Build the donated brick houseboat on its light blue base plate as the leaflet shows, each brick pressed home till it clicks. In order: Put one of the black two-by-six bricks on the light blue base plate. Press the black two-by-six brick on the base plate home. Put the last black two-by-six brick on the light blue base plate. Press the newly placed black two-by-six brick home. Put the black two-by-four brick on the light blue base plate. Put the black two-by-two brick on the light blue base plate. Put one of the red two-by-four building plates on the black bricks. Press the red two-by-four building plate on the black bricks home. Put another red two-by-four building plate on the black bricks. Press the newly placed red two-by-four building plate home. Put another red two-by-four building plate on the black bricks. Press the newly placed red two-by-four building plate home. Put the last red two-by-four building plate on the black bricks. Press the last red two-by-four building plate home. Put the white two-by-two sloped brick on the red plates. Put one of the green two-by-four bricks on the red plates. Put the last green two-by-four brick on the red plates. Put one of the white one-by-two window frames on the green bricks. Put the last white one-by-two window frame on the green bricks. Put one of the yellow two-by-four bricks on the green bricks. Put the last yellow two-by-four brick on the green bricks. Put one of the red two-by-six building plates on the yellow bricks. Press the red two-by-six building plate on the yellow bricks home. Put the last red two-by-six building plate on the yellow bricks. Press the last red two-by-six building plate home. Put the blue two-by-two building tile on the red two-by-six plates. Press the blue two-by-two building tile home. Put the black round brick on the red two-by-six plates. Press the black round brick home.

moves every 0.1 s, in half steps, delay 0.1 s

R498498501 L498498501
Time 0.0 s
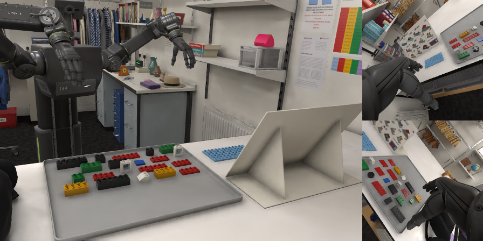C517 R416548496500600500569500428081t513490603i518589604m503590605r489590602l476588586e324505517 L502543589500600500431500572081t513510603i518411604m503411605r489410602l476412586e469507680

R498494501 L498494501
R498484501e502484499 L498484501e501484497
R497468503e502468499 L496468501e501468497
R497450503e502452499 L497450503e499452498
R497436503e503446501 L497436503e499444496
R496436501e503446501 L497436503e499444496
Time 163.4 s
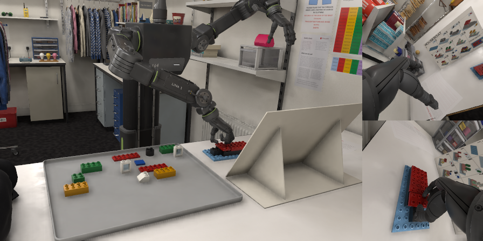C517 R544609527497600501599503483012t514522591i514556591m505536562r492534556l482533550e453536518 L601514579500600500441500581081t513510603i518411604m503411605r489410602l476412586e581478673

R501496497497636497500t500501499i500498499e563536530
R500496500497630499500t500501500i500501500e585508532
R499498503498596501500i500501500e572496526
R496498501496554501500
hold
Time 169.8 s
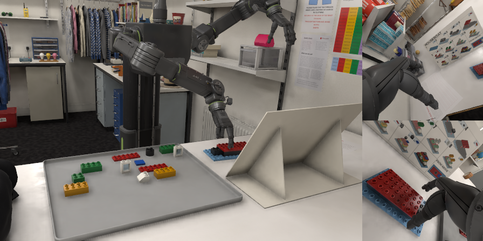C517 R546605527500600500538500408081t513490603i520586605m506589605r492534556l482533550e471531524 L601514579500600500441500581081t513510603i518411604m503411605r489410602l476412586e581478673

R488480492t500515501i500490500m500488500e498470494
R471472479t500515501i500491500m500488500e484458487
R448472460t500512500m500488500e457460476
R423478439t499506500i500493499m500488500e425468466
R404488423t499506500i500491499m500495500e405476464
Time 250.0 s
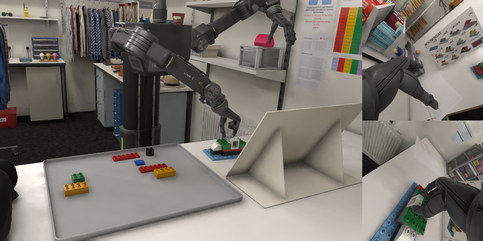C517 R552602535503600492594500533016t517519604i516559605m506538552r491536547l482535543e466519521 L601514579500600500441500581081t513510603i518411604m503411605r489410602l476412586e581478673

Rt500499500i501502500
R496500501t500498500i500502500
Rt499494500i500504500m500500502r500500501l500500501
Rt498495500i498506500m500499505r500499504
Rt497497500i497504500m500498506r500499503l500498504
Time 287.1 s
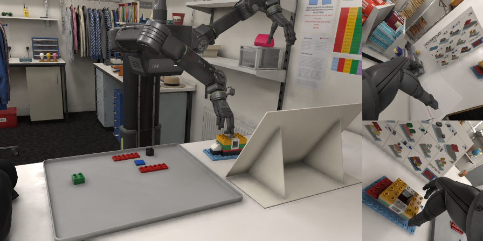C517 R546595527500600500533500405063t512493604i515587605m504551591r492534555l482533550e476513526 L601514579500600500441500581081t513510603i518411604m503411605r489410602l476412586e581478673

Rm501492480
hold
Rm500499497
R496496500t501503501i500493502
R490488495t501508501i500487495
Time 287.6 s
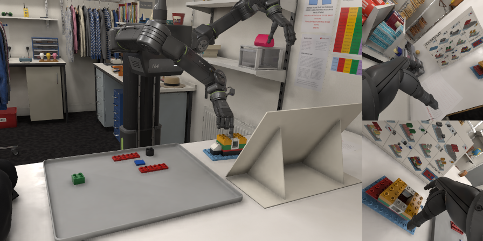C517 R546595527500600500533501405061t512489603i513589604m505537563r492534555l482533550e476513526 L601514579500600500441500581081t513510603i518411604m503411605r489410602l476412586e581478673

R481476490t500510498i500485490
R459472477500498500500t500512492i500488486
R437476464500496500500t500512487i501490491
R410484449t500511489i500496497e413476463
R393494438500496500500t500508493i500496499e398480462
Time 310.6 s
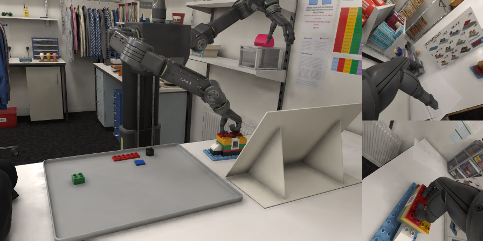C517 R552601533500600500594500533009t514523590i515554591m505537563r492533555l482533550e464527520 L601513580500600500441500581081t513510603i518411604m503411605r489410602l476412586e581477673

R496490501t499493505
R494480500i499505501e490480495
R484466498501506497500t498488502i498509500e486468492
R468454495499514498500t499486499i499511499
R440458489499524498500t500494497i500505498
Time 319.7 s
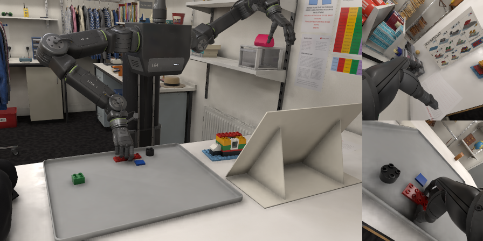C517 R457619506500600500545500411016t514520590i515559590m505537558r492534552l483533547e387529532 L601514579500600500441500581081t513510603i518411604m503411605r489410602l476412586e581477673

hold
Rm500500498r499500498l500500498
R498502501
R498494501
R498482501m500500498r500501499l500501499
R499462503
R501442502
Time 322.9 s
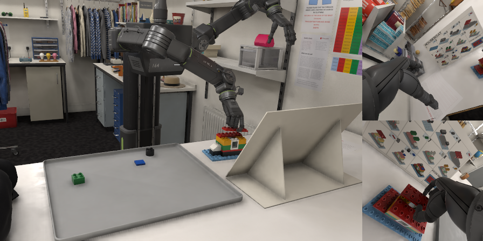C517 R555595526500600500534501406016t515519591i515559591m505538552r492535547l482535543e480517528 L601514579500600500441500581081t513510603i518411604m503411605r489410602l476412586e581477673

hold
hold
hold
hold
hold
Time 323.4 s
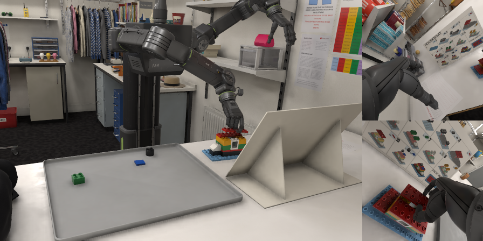C517 R554595526500600500534500406016t515519591i515559591m505538552r492535547l482535543e480518528 L601514579500600500441500581081t513510603i518411604m503411605r489410602l476412586e581478673

hold
hold
R496498500
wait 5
R494504496515500499500
R495510491529502498500
R493516488537502497500
R493522488536502495500
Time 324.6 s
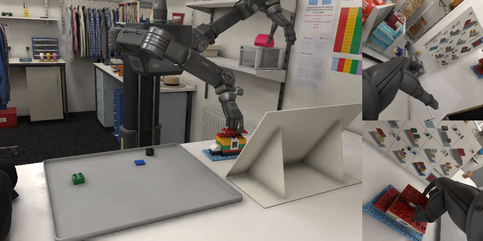C517 R554596525501600507533506406016t515519591i515559591m505538552r492535547l482535543e478519527 L601514579500600500441500581081t513510603i518411604m503411605r489410602l476412586e581478673

R495520491525500497500
R495518498514500497500
R496510501
Rt500513495i501488496r500501500
Rt500505499i500496499
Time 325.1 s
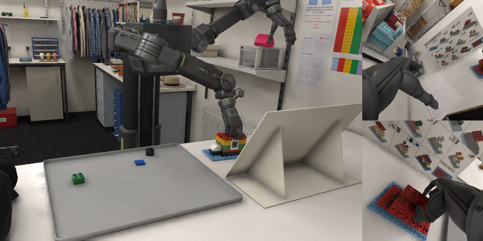C517 R554600524503597524533522408016t515519591i515559591m505538552r492535547l482535543e474523525 L601514579500600500441500581081t513510603i518411604m503411605r489410602l476412586e581478673

Rt500499500i500501500r500499500
Rt500498500r500499500
Rt500497500i500502500
Rt500497500i500503500
Rt499496500i499504500m500499504r500500503l500499503
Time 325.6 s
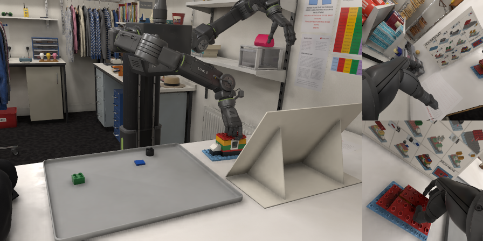C517 R554600524503597524533522408019t514518591i515560591m505538552r492535547l482535543e474523525 L601514579500600500441500581081t513510603i518411604m503411605r489410602l476412586e581478673

Ri499504500m500498506r500499503
Rm500498506r500499506l501498505
Rm500500505l500500503
Rm500501504l500500502
Rt500500499r500500502l500500501
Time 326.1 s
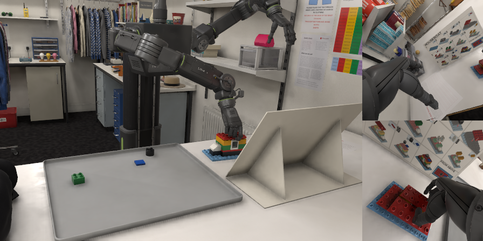C517 R554600524503597524533522408024t514514591i514565591m505536559r492534553l482534547e474523525 L601514579500600500441500581081t513510603i518411604m503411605r489410602l476412586e581478673

Rr500500502l501499502
Rm500500501l500500501
Rl500500501
hold
R496498501498500501500l500499501
R497492503485500501500e514486508
R498486505474500504500e525476514
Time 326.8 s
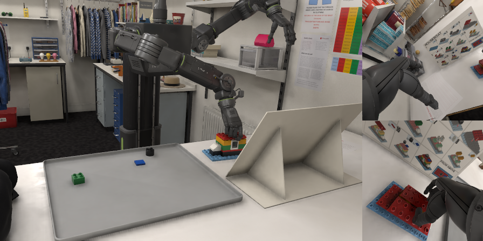C517 R554600524503597523533521408024t514514590i514565591m505537562r492534556l482533550e474523525 L601514579500600500441500581081t513510603i518411604m503411605r489410602l476412586e581478673

R500482504463498503500
R502482506463498503500t500502500i500497500
R501488504473498502500t500504500i500495500
R501492502485492501500
R497498499496456501500t500503500i500495500e477504483
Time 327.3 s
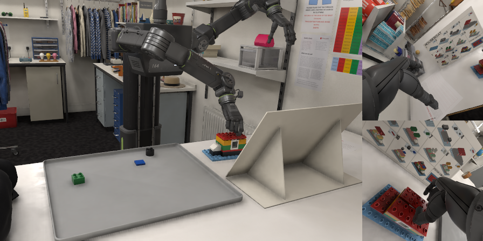C517 R554597524501600501534501406020t514516590i514561591m505537562r492534556l482533550e479519528 L601514579500600500441500581081t513510603i518411604m503411605r489410602l476412586e581478673

R497500499500414500500i500495500e438520461 Le500496496
R496500500500382500500t500502500
R494500500499372498500t500503500i500498500
R494498500499378498500t501504500
R496498501502390499500t501500500i500498500
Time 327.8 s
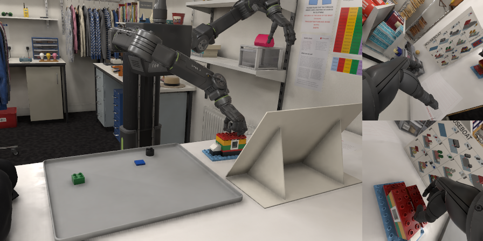C517 R554598524499600500585501447013t514521590i514556591m505537562r492534556l482533550e469520522 L601514579500600500441500581081t513510603i518411604m503411605r489410602l476412586e581477673

R498496501502400499500t500499500i500499500
R502494499501408497500t500501500i500499500
R503494497500412496500t500505499i501495498m500500498r500500498l501500499e474572493
R499494498502420495500t500502500i500501500m500499500r499500500l501500500e477604496
R494498500503444497500m500500501
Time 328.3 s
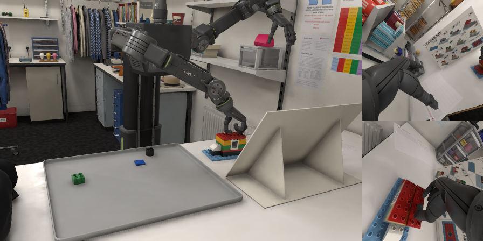C517 R555597524499600499599502515009t514524590i515553591m505537561r492534555l482533550e465521520 L602514579500600500441500581081t513510603i518411604m503411605r489410602l476412586e581477673

R493498498503470497500m500500501r500500501
hold
hold
hold
hold
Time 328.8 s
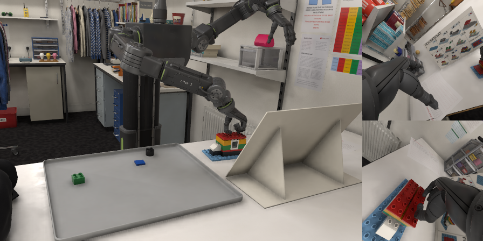C517 R554597524500600500594500534011t514523590i515556591m505536562r492534556l482533550e462531520 L601514579500600500441500581081t513510603i518411604m503411605r489410602l476412586e581477673

hold
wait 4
R494504502
R492510501498498501500
R492512501
R494510500
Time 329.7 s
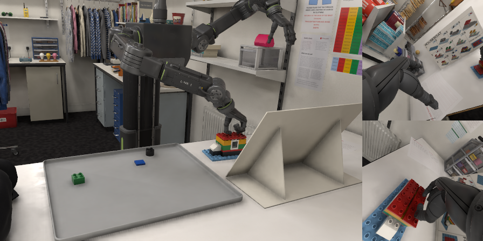C517 R554598524500600500594500534011t514523590i515556591m505536562r492534556l482533550e462532520 L601514579500600500441500581081t513510603i518411604m503411605r489410602l476412586e581477673

R495506504
R495502508500502500500
R492500507
R491498504
R494500502
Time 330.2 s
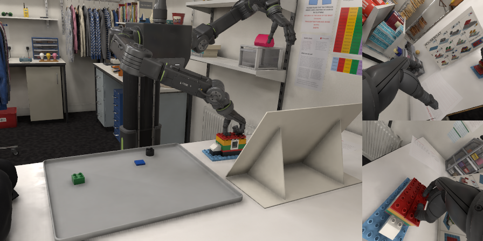C517 R553600525500600499594501534011t514523590i514556591m505536562r492534556l482533550e462532520 L601514579500600500441500581081t513510603i518411604m503411605r489410602l476412586e581477673

R501500502
R506500504
R508500505
R503510503
R498518501
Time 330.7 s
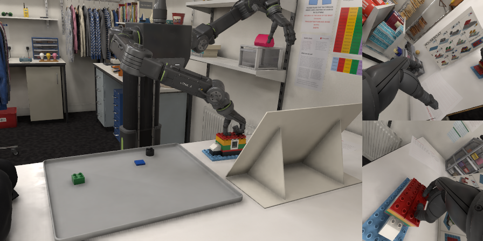C517 R554600525500600500594501533010t514523590i515556591m505536562r492534556l482533550e462532520 L601514579500600500441500581081t513510603i518411604m503411605r489410602l476412586e581477673

R496524500
R496528500t500500501
R496530500
R496532500i499500502
R496530500i499501502
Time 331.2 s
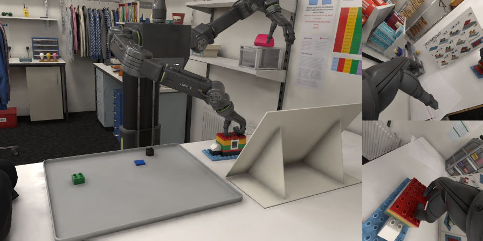C517 R554601525500600499594500533010t514524590i515556590m505536562r492534556l482533550e463534521 L601513580500600500441500581081t513510603i518411604m503411605r489410602l476412586e581477673

R496532500t500503500i500499501m500500499r500500499l500500499
R496532500t501505499i501496499m500500497r500500497l500500498
R496534500
R498534501i500498500m500500497l501500498
Rt501502501m500500497r500500498l501500498
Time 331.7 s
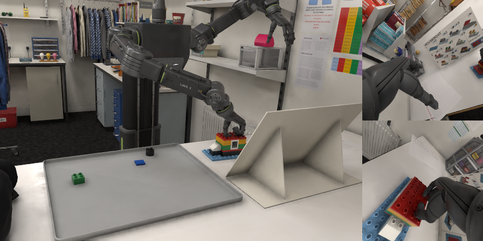C517 R554601525500600499594500533008t514525588i515555590m505537560r492534553l482533549e463534521 L600513580500600500441500581081t513510603i518411604m503411605r489410602l476412586e581477673

Rr500500498
Rm500500497r500500498l500500498
Rr500500498
Ri500499500r500501498l500501499
hold
R498530501
R498516501t501502501i500498500m500501499r499501499l500501499
R496498501r500501499
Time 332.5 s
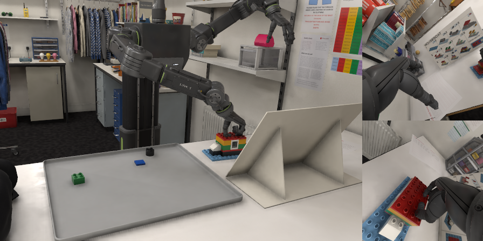C517 R554601525500600499594501533008t514526588i515555589m505537555r492534549l482534545e463534521 L600513580500600500441500581081t513510603i518411604m503411605r489410602l476412586e581477673

R496488501t500501500i500499500m500500499r500500499
R496476501t500499500i500501500m500499501r500499501l500499501
R485462501501508497500i500502500
R469452497501516497500t499495501i499504500m500500502e466456483
R441456486499530498500t499491501i499508501m500500504r500500503l501499502
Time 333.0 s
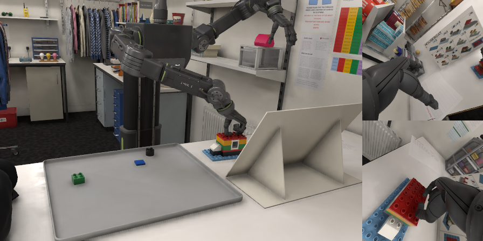C517 R554598525499600499595501533008t514525588i515556590m505536555r492534550l482533545e461532520 L602514579500600500441500581081t513510603i518411604m503411605r489410602l476412586e581477673

R418468476500538500500t499491501m500500505r500500503l501499502
R398484468500544500500t500493501i499505501m500500505r500500503l501499502
R390494465503548501500r500500503
R388500465503548501500r500500502l500500501
R387502468501550502500m500500501r500500502l500500501
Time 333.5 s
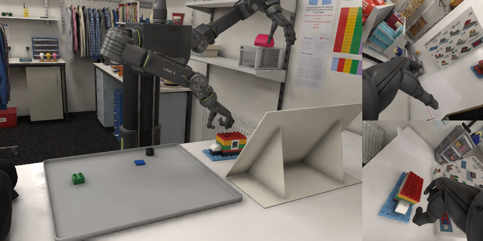C517 R538592520500600499600500506023t513515590i513564591m505536561r492534553l483532548e445521515 L601514579500600500441500581081t513510603i518411604m503411605r489410602l476412586e581477673

R387504468500550500500l500500501
R387502466500550500500l500500501
R388504465500548500500e399508515
R388504465501548502500
R388504465501548502500l500501501
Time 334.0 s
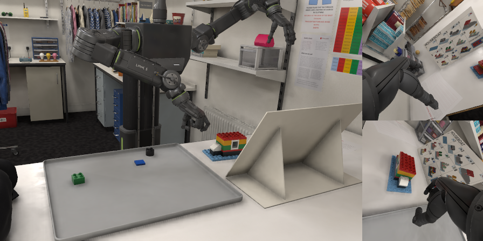C517 R514593512501600500595499470024t514514590i513564591m505536562r492534555l482532549e421521515 L601513579500600500441500581081t513510603i518411604m503411605r489410602l476412586e581477673

R388504465501550502500
R388504465499550503500
R388504465499550503500
R389510467498548501500
R393518466500548500500
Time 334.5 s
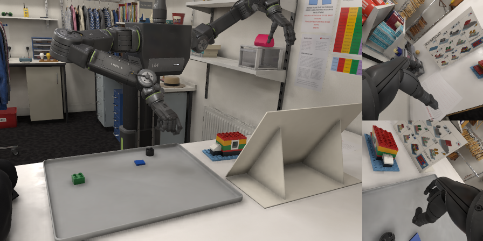C517 R491593504500600500579500438024t514514590i513564591m505536562r492534555l482533550e401523522 L601513579500600500441500581081t513510603i518411604m503411605r489410602l476412586e581477673

R401540469501548502500
R415558474501548502500
R437574481499546503500e499518503
R462576489498540501500e519518488
R481566494498530501500e526518484
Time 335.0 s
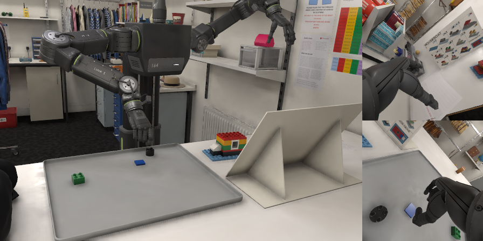C517 R471602498500600500553500415024t514514590i513564591m505536562r492534555l482533550e391526529 L601513579500600500441500581081t513510603i518411604m503411605r489410602l476412586e581477673

R491550499500522500500
R496528501
hold
R499502503498502501500
hold
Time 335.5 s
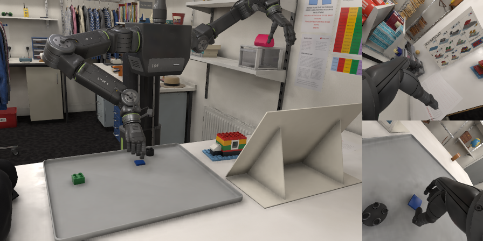C517 R469612497500600500538500408024t514514590i513564591m505536562r492534555l482533550e395529526 L601514579500600500441500581081t513510603i518411604m503411605r489410602l476412586e581477673

hold
R501498502500500500500
hold
R499498503
hold
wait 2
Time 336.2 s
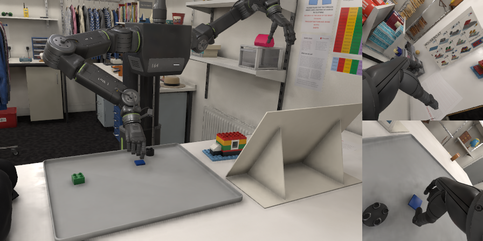C517 R469612497500600500538500408024t514514590i513564591m505536562r492534555l482533550e395529526 L601514579500600500441500581081t513510603i518411604m503411605r489410602l476412586e581477673

R501500502
hold
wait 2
R501510502
R501522504
R501532502
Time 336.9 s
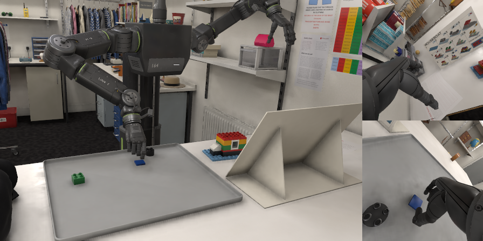C517 R469613497500600500538500408024t514514590i513564591m505536562r492534555l482533550e395530526 L601514579500600500441500581081t513510603i518411604m503411605r489410602l476412586e581477673

R501534502502502499500
R501530502
R499522503
R499512503
Ri500501501
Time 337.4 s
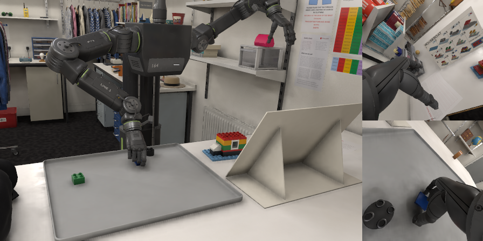C517 R470619497500600500537500407023t514514590i514564590m505536562r492534555l482533550e398533525 L601514579500600500441500581081t513510603i518411604m503411605r489410602l476412586e581477673

Rt500500501
Rt500501501i500498502
Rt500504500i500496501
hold
Ri501496501
